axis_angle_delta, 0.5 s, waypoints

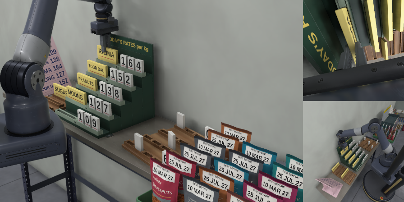R 469 343 255, 0 1 -100, -96 -29 0, 11. Base. Camera -165 -1448 762, 40 84 -37, 90 -43 -2

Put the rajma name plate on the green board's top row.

position: 0.0 0.0 -1.1; gripper: 0.0
base: 0.0 0.0 0.0
